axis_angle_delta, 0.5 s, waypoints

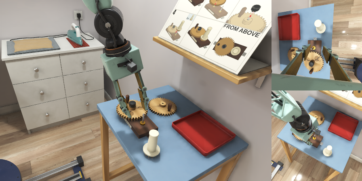R 776 -445 137, 25 -16 -95, -96 11 -27, 59. Camera 448 -948 594, 46 71 -53, 86 -50 6

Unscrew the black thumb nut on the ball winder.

position: 2.5 5.3 -0.5; rotation: 0.33 0.08 -0.94 36.6; gripper: 5.2
